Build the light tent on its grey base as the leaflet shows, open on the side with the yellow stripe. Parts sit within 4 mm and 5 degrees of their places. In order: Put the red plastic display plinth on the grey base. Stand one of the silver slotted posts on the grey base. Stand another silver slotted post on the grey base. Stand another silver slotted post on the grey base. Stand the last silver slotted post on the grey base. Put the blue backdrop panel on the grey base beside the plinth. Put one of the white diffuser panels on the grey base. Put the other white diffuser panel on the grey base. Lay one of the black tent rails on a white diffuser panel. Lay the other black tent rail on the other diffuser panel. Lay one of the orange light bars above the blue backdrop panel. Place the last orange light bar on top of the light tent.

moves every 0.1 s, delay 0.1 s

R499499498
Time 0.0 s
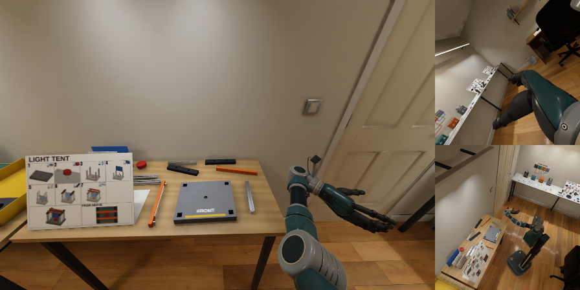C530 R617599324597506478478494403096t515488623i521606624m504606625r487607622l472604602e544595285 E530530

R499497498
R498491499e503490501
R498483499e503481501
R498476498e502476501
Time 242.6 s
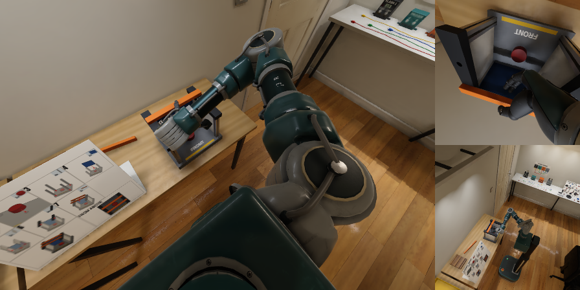C563 R457614349477504597497600495041t515519625i523574625m506574625r490540566l478539560e527558344 E463562

R520480490501500501500
R503464499501501501500
R488454507
R483452510500499499500
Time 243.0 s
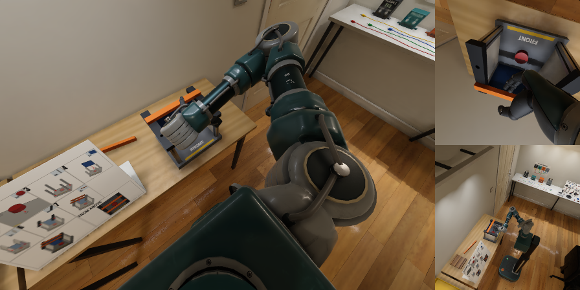C563 R462603347477503597496600496041t515519625i523574625m506574625r490540566l478539560e533555344 E463562

R485455513e504470499
R490460517500499500500
R494468517500500500500
R498477514500501500500
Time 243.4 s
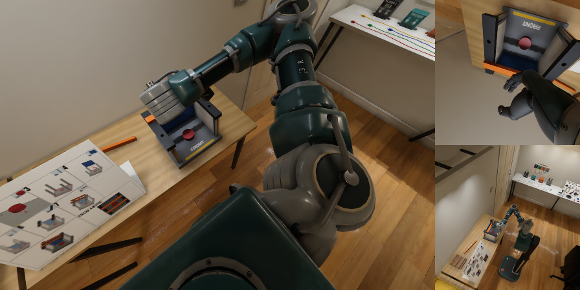C563 R457585354476504597497600495041t515519625i523574625m506574625r490540566l478539560e535544344 E463562

R499487508
R499494502
hold
hold
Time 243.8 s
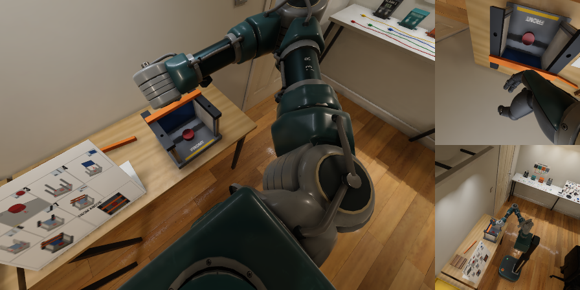C563 R457580357476504597497600495041t515519625i523574625m506574625r490540566l478539560e537541343 E463562

hold
B503503500
B508511500
B514523500
B520534500
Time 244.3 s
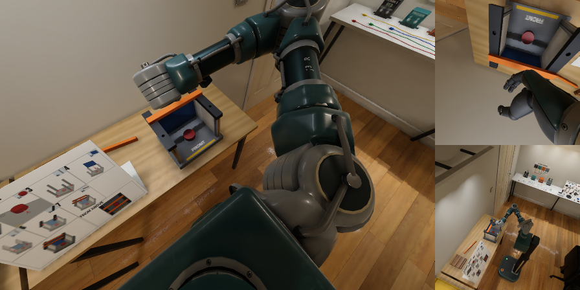C563 R456580357476504597496600495041t515519625i523574625m506574625r490540566l478539560e537541343 E463562

B526543501
B530549501
B533553500
B534556500
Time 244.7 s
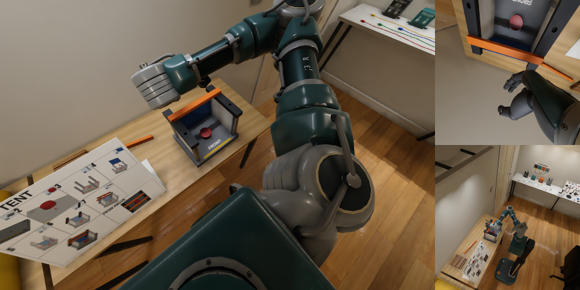C563 R456581357476504597497600495041t515519625i523574625m506574625r490540566l478539560e539541344 E463562

B535556500
B534555500
B532551500
B527545500
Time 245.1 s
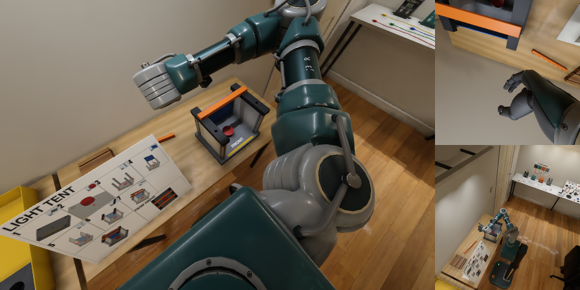C563 R457581357476504597497600495041t515519625i523574625m506574625r490540566l478539560e541541344 E463562

B523537501
B517528500
B511518500
hold
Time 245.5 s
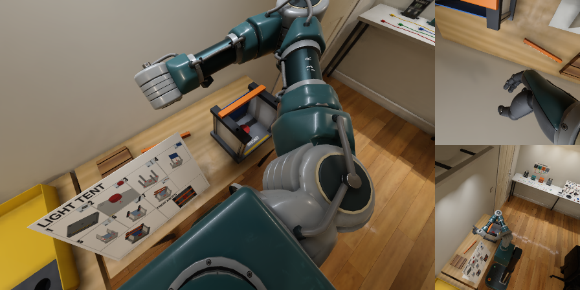C563 R458581357476504597497600495041t515519625i523574625m506574625r490540566l478539560e540541343 E463562

hold
hold
hold
hold
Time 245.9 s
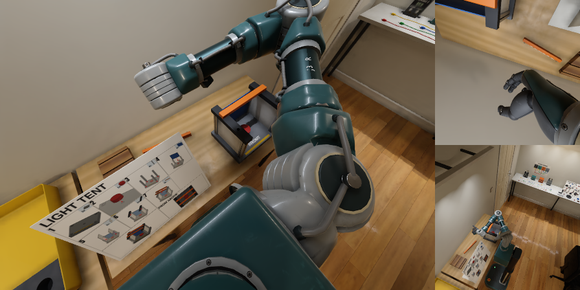C563 R457580357476504597497600495041t515519625i523574625m506574625r490540566l478539560e537541343 E463562

hold
hold
hold
hold
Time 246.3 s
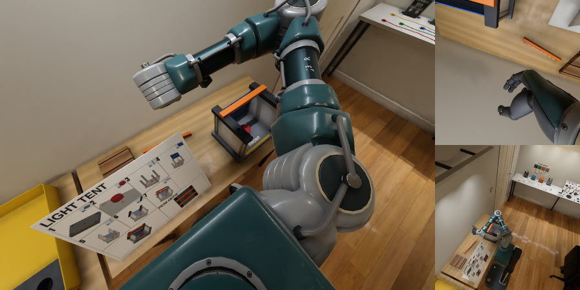C563 R457581357476504597497600495041t515519625i523574625m506574625r490540566l478539560e537541343 E463562

R499505496497500499500
R498511493493500497500
R496518491489499496500
R496523489486499495500
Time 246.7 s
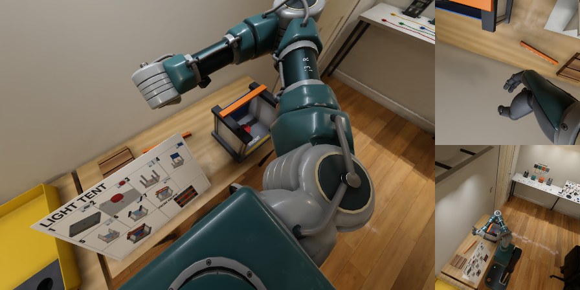C563 R457583356477509597499600490041t515519625i523574625m506574625r490540566l478539560e536541343 E463562

R496527487484499494500
R496528487483499493500
R494529487482498493500
R493530487482498493500
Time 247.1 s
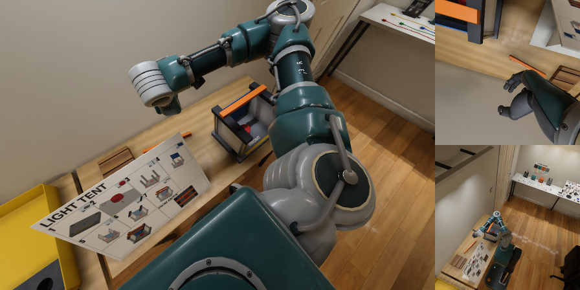C563 R455597351477535591508594466041t515519625i523574625m506574625r490540566l478539560e534544344 E463562

R492531488482498493500
R491532489483498493500
R489533489483498493500
R488533489482497494500e485512500
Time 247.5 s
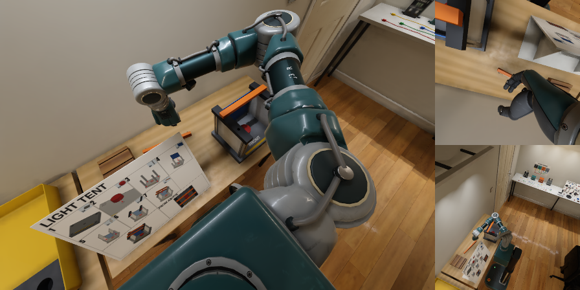C563 R452609347479557580517582446041t515519625i523574625m506574625r490540566l478539560e530550344 E463562

R487533489482497494500e483515499
R486534489483497494500e480519498
R485536489483497494500e478522497
R484535491482497494500e477522496
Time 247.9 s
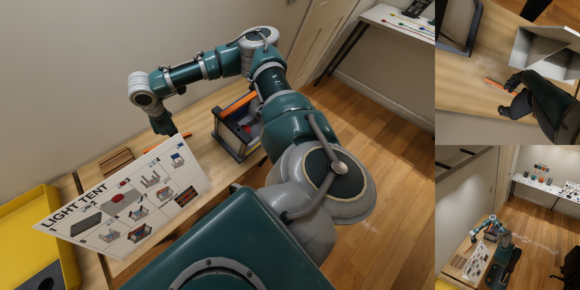C563 R446625342483577562527564428041t515519625i523574625m506574625r490540566l478539560e522557344 E463562

R484533492482497494500
R484531492483496494500
R485528492483496494500
R486523494483497494500
